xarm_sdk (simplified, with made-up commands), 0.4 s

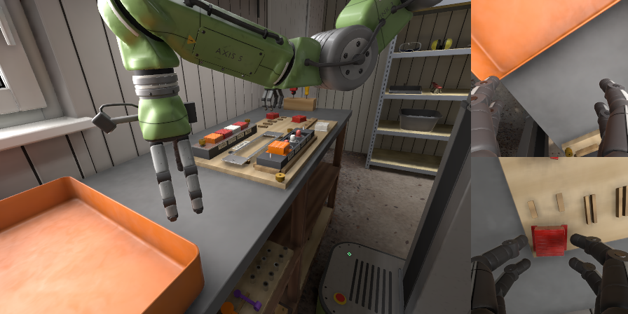R 621 -261 926, 0 1 -100, 22 98 1, 54, tips 19 -35 146, 18 35 146, -18 35 146, -18 -35 146. L 413 597 967, 0 0 -100, 83 -56 0, 126, tips 18 74 147, 18 -74 147, -18 -74 147, -18 74 147. Base. Camera 144 801 1152, 52 -75 -40, -83 -55 -6
right.set_servo_cartesian([621.4, -261.5, 925.9, 179.7, -0.2, 167.2])
right.set_gripper_position(367)
right.move_thumb(18.6, -35.3, 146.1)
right.move_index(18.4, 35.2, 146.0)
right.move_middle(-18.4, 35.2, 146.3)
right.move_ring(-18.4, -35.4, 146.4)
left.set_servo_cartesian([412.9, 596.6, 967.2, 180.0, 0.1, 55.9])
left.set_gripper_position(850)
left.move_thumb(18.4, 74.0, 146.6)
left.move_index(18.4, -74.1, 146.5)
left.move_middle(-18.4, -74.1, 146.5)
left.move_ring(-18.4, 74.1, 146.5)
base.move(0.0, 0.0, 0.0)

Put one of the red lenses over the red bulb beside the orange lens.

right.set_servo_cartesian([621.9, -261.2, 913.9, 179.8, 0.2, 167.2])
right.set_gripper_position(371)
right.move_thumb(18.7, -35.6, 146.1)
right.move_index(18.4, 35.8, 146.1)
right.move_middle(-18.4, 35.3, 146.4)
right.move_ring(-18.4, -35.8, 146.4)
left.set_servo_cartesian([412.9, 597.1, 966.9, 180.0, 0.2, 55.9])
